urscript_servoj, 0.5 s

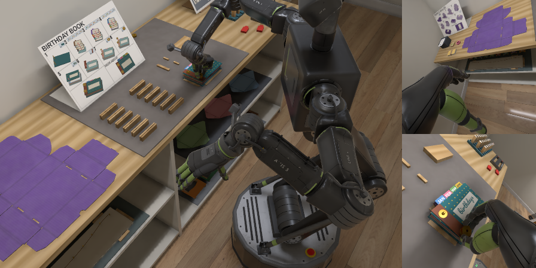R joints 94 53 -114 106 -100 105 -9, 394 -353 859, 1 0 -100, -45 -89 0, 16, tips 15 33 124, 24 64 125, 6 64 125, -9 41 57, -21 40 52. L joints 88 88 -59 119 85 -83 31, 403 390 1098, 0 0 -100, -100 0 0, 96, tips 15 12 123, 21 -106 124, 4 -106 125, -13 -107 122, -28 -104 102. Torso joints 397. Base. Camera 415 1070 1990, -1 -69 -73, -100 3 -2
servoj([1.6324, 0.9204, -1.9879, 1.8521, -1.7509, 1.8413, -0.1573]) # right
rq_move(211) # right
set_thumb([0.015, 0.033, 0.124]) # right
set_index([0.024, 0.064, 0.125]) # right
set_middle([0.006, 0.064, 0.125]) # right
set_ring([-0.009, 0.041, 0.057]) # right
set_little([-0.021, 0.040, 0.052]) # right
servoj([1.5322, 1.5403, -1.0279, 2.0745, 1.4854, -1.4548, 0.5390]) # left
rq_move(0) # left
set_thumb([0.015, 0.012, 0.123]) # left
set_index([0.021, -0.106, 0.124]) # left
set_middle([0.004, -0.106, 0.125]) # left
set_ring([-0.013, -0.107, 0.122]) # left
set_little([-0.028, -0.104, 0.102]) # left
set_torso([0.397])
set_base([0.000, 0.000, 0.0000])

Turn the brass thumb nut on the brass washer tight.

servoj([1.5641, 0.9370, -1.8856, 1.4566, -1.1977, 1.7974, 0.5529]) # right
rq_move(250) # right
set_thumb([0.016, 0.043, 0.121]) # right
set_index([0.022, 0.058, 0.123]) # right
set_middle([0.006, 0.057, 0.122]) # right
set_ring([-0.010, 0.043, 0.056]) # right
set_little([-0.021, 0.042, 0.051]) # right
servoj([1.5363, 1.5405, -1.0237, 2.0731, 1.4899, -1.4607, 0.5374]) # left
set_torso([0.396])
